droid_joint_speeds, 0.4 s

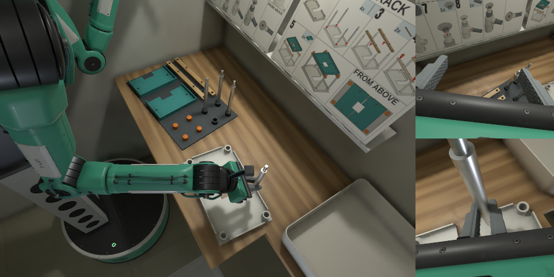R joints -14 -8 34 114 18 -47 158, 455 -469 923, 76 -26 -60, -32 -95 0, 14. L joints 15 -4 2 135 25 -93 157, 556 154 1233, 75 -45 -48, -54 -84 -6, 110. Torso joints 848. Base. Camera 137 -609 1610, 34 44 -83, 84 -54 6

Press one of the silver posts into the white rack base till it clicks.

[0.10, -0.07, 0.17, -0.03, 0.00, -0.03, -0.09, 1.00, 0.00, 0.00, 0.00, 0.00, 0.00, 0.00, 0.00, 0.00, 0.000, 0.000, 0.000, 0.000]
